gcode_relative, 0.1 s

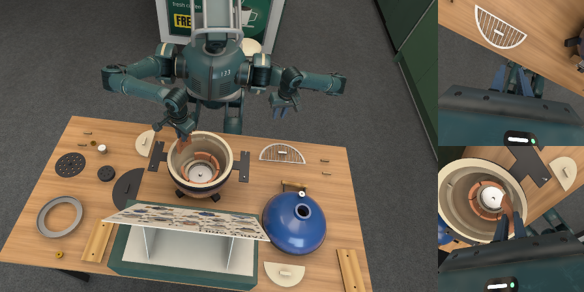R 441 -73 1029, -4 3 -100, -55 -83 0, 12. L 257 303 1001, 1 0 -100, 25 -97 1, 24. Base. Camera 1034 78 1879, -56 -1 -83, -10 99 5

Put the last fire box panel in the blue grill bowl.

T1 G91 G1 X0.8 Y2.0 Z-16.3 A-0.1 B0.1 C0.9 S0.2
